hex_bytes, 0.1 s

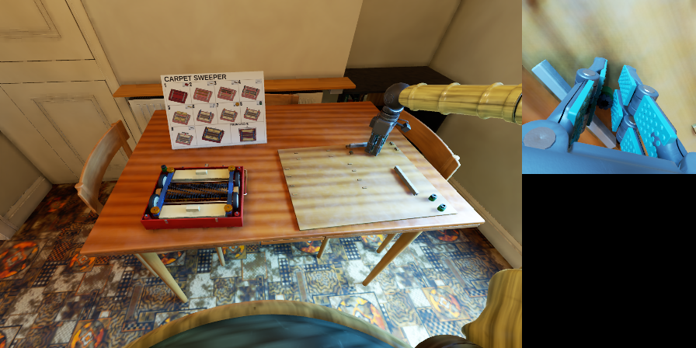R 475 571 734, -1 100 1, -68 0 -73, 17. Base. Head -8 44. Camera 1374, 0 70 71, 100 0 0

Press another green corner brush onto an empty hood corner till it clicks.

7FC8007CC7FF8007F2FF7800800800800800
